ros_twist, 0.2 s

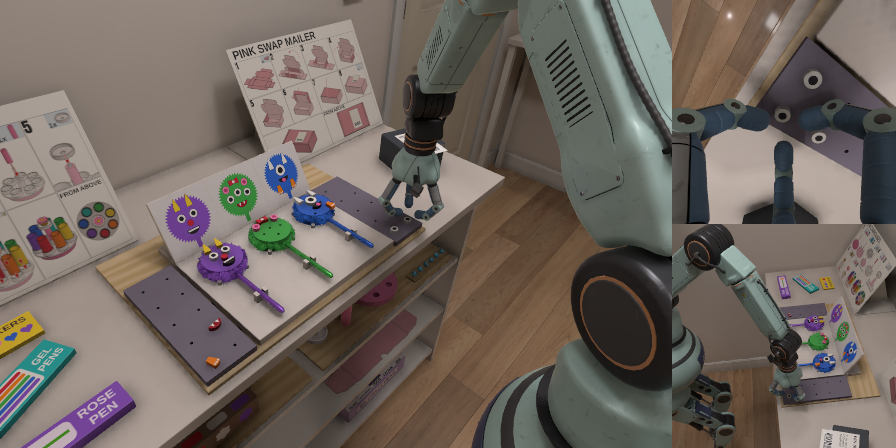R 367 -314 45, 0 0 -100, 100 -2 0, 29, tips 0 -23 132, 19 11 133, -20 11 133. Base. Camera 60 393 606, 44 -65 -62, -80 -59 4

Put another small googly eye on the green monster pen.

twist: {linear: {x: -0.004, y: -0.004, z: -0.024}, angular: {x: 0.01, y: 0.00, z: -0.06}}
gripper: {position: 0.029}
thumb: {thumb_x: 0.000, thumb_y: 0.000, thumb_z: 0.000}
index: {index_x: 0.000, index_y: 0.000, index_z: 0.000}
middle: {middle_x: 0.000, middle_y: 0.000, middle_z: 0.000}
cmd_vel: {linear: {x: 0.000, y: 0.000}, angular: {z: 0.00}}
